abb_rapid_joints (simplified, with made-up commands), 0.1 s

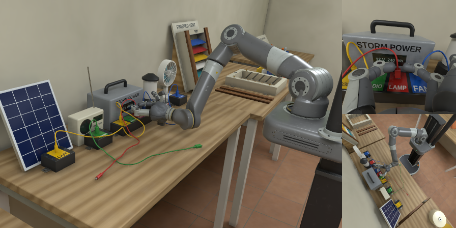R joints 23 71 34 112 21 -98 87, 770 75 91, 100 2 -4, 2 -100 3, 17, tips 0 -21 158, 30 124 157, 0 19 160, -30 125 156. Torso joints 796. Base. Camera -92 1257 646, 46 -81 -37, -85 -52 9
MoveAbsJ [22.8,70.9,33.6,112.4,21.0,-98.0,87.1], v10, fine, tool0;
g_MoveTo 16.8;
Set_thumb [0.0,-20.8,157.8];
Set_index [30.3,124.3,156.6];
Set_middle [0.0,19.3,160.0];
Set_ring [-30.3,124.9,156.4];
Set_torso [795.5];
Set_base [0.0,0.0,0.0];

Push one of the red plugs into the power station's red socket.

MoveAbsJ [22.8,71.0,33.6,112.3,21.0,-98.0,87.1], v10, fine, tool0;
g_MoveTo 9.9;
Set_thumb [0.0,-18.1,157.8];
Set_index [30.3,124.4,156.5];
Set_middle [0.0,14.3,160.0];
Set_ring [-30.3,125.1,156.2];
Set_base [0.1,0.0,0.0];
